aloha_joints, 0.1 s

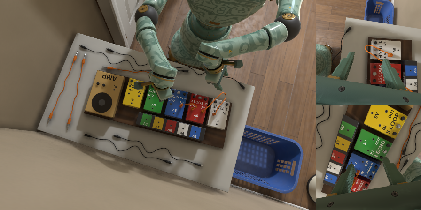R joints 115 18 -72 50 135 -145 -38, 668 -209 1032, 6 -7 -100, -81 -58 -1, 58. L joints 133 -6 -106 62 159 -144 15, 566 40 1034, 11 49 -87, 98 -20 1, 58. Torso joints 197. Base. Camera 878 -167 1944, -17 -4 -98, -21 98 0
[2.313, -0.101, -1.846, 1.073, 2.784, -2.510, 0.257, 0.52, 2.003, 0.320, -1.253, 0.870, 2.361, -2.525, -0.670, 0.52, 0.197, 0.000, 0.000, 0.000]

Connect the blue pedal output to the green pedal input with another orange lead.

[2.314, -0.104, -1.848, 1.070, 2.786, -2.512, 0.258, 0.52, 2.002, 0.324, -1.251, 0.872, 2.366, -2.524, -0.671, 0.52, 0.197, 0.012, -0.034, -0.044]
